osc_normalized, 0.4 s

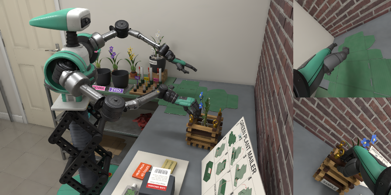R 660 -178 975, 44 -17 -88, 83 -30 47, 11, tips 16 31 124, 21 58 126, 4 57 125, -12 57 122, -28 55 109. L 643 255 1030, 10 2 -100, -99 -13 -10, 53, tips 60 -80 84, 27 -143 97, 4 -154 102, -9 -35 65, -16 -31 75. Base. Camera 408 -1286 1650, -1 89 -45, 100 -1 -4

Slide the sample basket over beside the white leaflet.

[0.327, -0.257, 0.002, 0.000, 0.000, 0.000, 1.00, -0.009, -0.005, 0.006, 0.000, 0.000, 0.000, 0.000, 0.000, 0.000, 0.000, 0.000, 0.000, 0.000, 0.000, 0.000, 0.000, 0.000, 0.000, 0.000, 0.000, 0.000, -0.11, 0.000, 0.000, 0.000, 0.000, 0.000, 0.000, 0.000, 0.000, 0.000, 0.000, 0.000, 0.000, 0.000, 0.000, 0.000, 0.000, 0.000, 0.000]
